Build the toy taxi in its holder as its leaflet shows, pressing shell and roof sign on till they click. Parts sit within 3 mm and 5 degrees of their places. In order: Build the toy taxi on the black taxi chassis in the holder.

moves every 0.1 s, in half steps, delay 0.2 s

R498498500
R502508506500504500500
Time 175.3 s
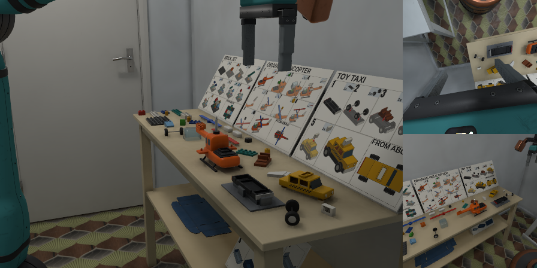C515 R529520430500600500462500592110

R510522512500512500500
R523552525500524500500
R539586537500538500486
R549616547500546500500
R553634552500550500500
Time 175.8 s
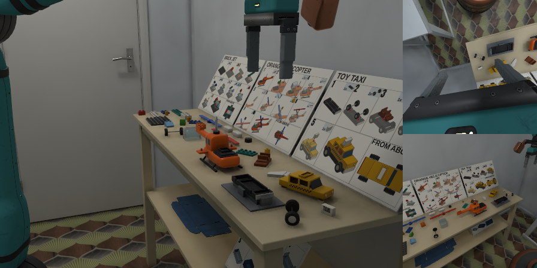C515 R532527433500600500472500596096

R551642550500550498500
R549646547500546498500
R541650541500542498500
R537654537500536498500
R529652529500530498500
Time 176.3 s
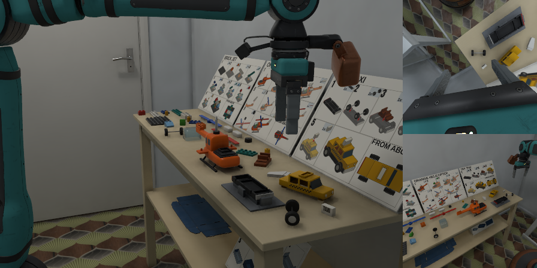C515 R543555443499600500506500600096

R521648523500522498500
R514630516500516500500
R508604510
R502568506
R500538502
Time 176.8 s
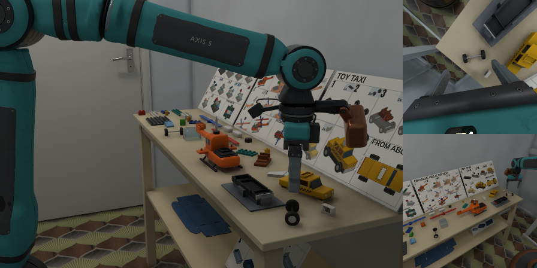C515 R548584447499600500522500598096

R498516500500500498500
hold
hold
hold
hold
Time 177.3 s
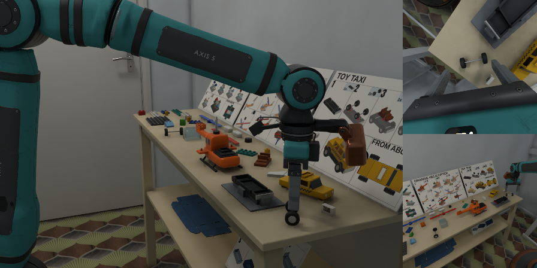C515 R548590447500600500522500598096

hold
hold
hold
hold
R496494502
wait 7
R498516510500500500486
R499534518
R499556518500498500500
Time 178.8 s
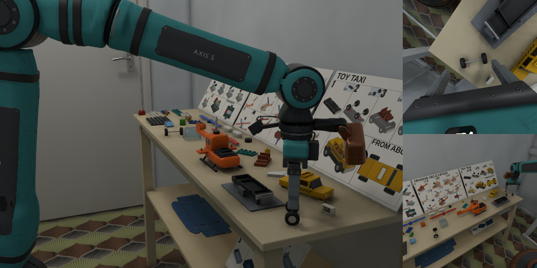C515 R548589447500600500522500598094

R500564512
R498550506
R498530504
R498510502
hold
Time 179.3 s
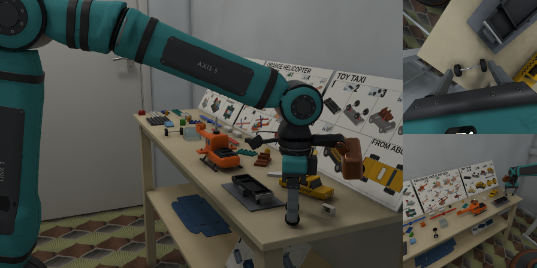C515 R548600450500600500521500598082

hold
R498498500500500500478
hold
hold
hold
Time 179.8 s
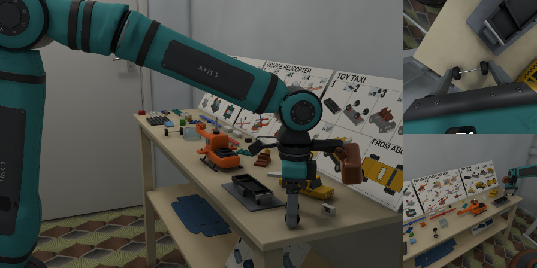C515 R548601450500600500521500598069

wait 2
R498478502
R496456506500506498500
R483430524500530498500
R469420545500558500500
R454426567500586500500
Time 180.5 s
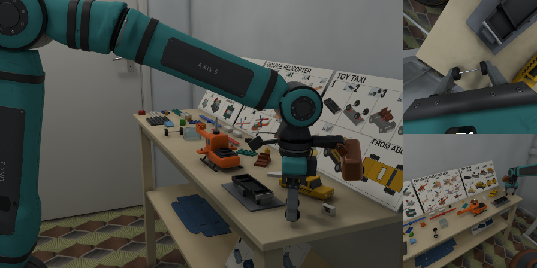C515 R548596451500600500525500597069

R444444580500604500500
R441466586502610500500
R444488582502606500500
R454510567502586502500
R467524547500562502500
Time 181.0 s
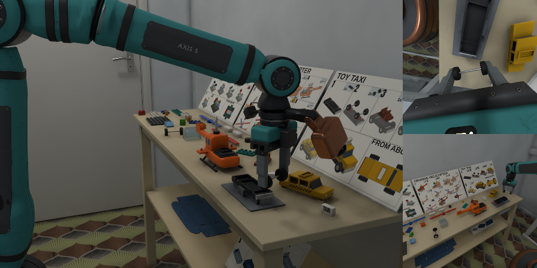C515 R538586466501600500580499560069

R481524527500536502500
R490518512
hold
hold
hold
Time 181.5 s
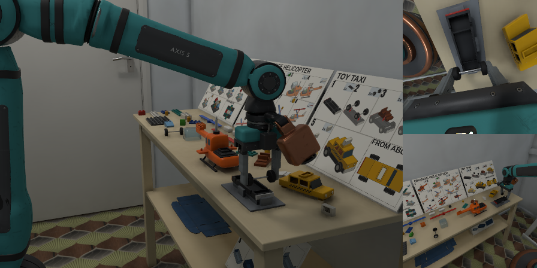C515 R534590472500600500594500535069

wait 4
R498510502500502498500
R500522502
R500530500
R500532500
R498528500
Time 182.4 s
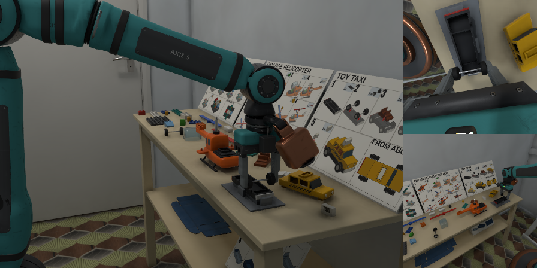C515 R534593472500600500594500534069

R498524500
R498518500
R498514500
hold
hold
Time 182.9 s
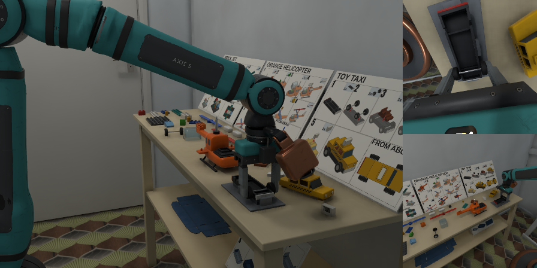C515 R534598472500600500594500534069

R498498500
hold
hold
R498498500500500500514
R498498500500500500513
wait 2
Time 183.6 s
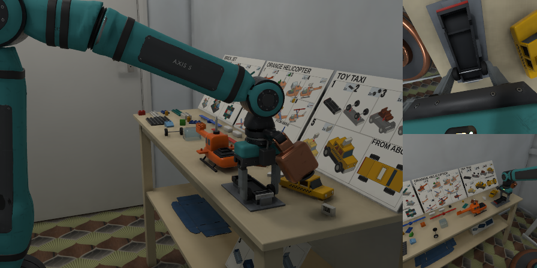C515 R534598472500600500594500534082

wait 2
R498476500
R496450502
R491412518
R483386540
R470382577500502500500
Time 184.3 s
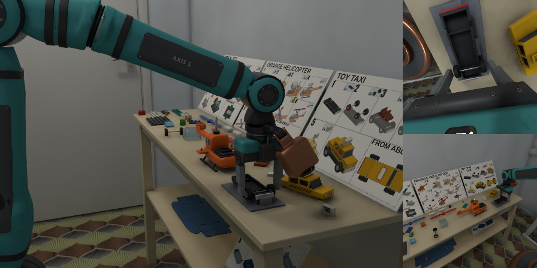C515 R534593473500600500594500534082

R455390609
R444410634502504500500
R440426646
R437440654502504500500
R435452658502504502500
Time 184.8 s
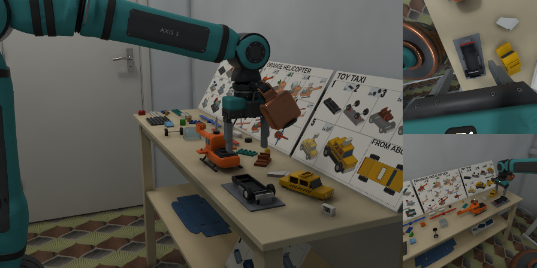C515 R526572493501600500595499532082

R433460662502504502500
R433468662502504502500
R433472664502504502500
R433478664502504500500
R433484664502504500500
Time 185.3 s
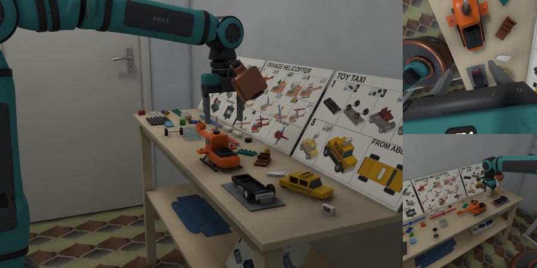C515 R513564525501600500596499529082

R433488664502504500500
R433494664502504502500
R433498666502504502500
R433506666502504502500
R433510664502504502500
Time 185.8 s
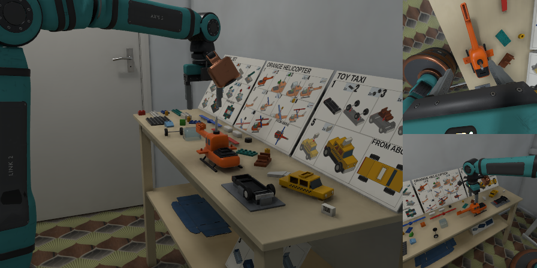C515 R500561558501600500596499526082

R433518664502504502500
R433524662502504502500
R433532662502504500500
R435540658502504500500
R437554654502504500500
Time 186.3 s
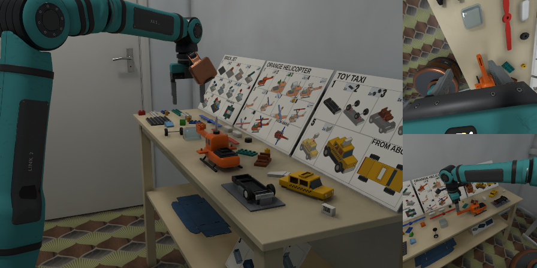C515 R487565592501600500597500524082

R440568648
R446588632502504502500
R455602613
R468602577
R481590545
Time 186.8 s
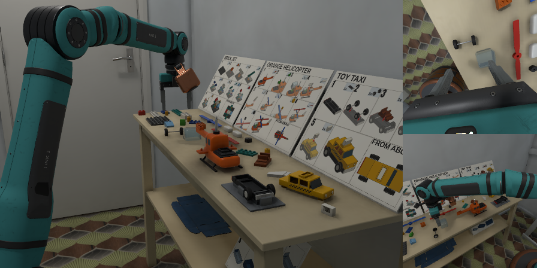C515 R476579620500600500598500521082

R489560520
R496532506
hold
hold
hold
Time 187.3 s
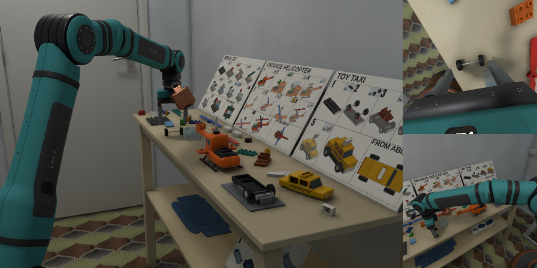C515 R473591627500600500598500521082

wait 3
R500498496
hold
hold
R500496496
hold
hold
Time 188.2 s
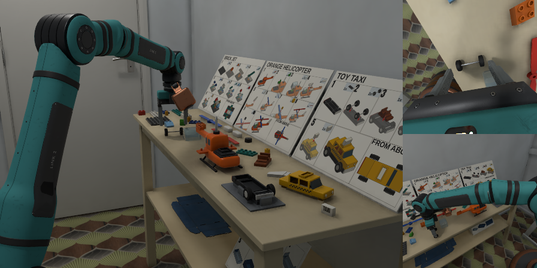C515 R473592626500600500598500521082

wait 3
R498512500
R496528500
R496544500
R496548498
R498536498
R498520498
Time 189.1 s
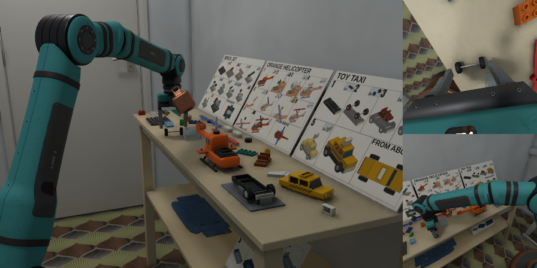C515 R473597627500600500598500521082

hold
hold
R500498498500500498478
hold
hold
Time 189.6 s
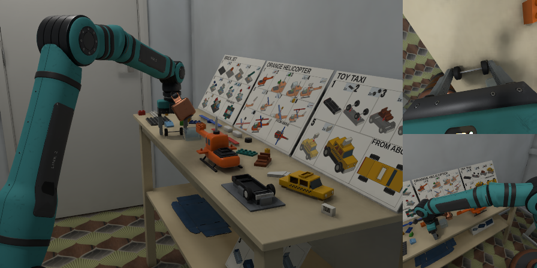C515 R473601627500600500598500521082

hold
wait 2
R500476498
R500452494500500500500
R507408478
R515378456
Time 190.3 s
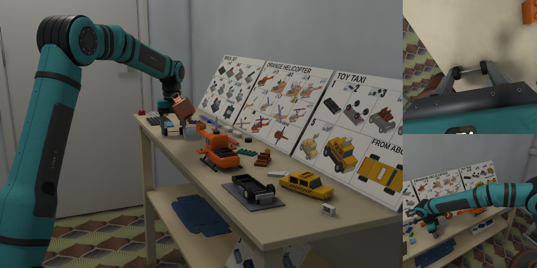C515 R473598627501600500598499521069

R528366427500498500500
R539372399
R548392375500496500500
R554408362500496500500
R556426352500496500500
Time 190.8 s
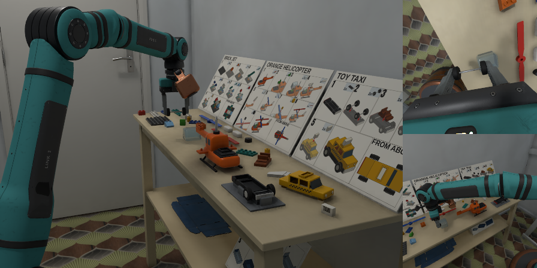C515 R479575612500600500598500522069

R561438346498496500500
R561450342498496500500
R563458340498494498500
R563468338
R563474336498494498500
